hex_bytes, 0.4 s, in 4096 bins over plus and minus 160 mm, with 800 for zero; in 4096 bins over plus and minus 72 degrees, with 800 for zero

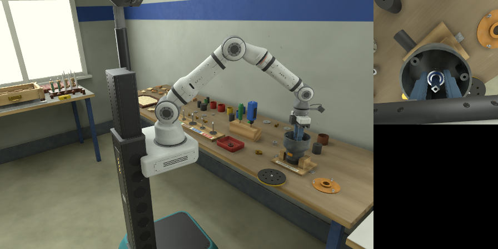R 506 579 1164, 0 100 0, 2 0 -100, 29. Base. Camera 1484, -1 39 92, 100 4 0

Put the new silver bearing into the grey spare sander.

800808846806801CB4FFF800800800
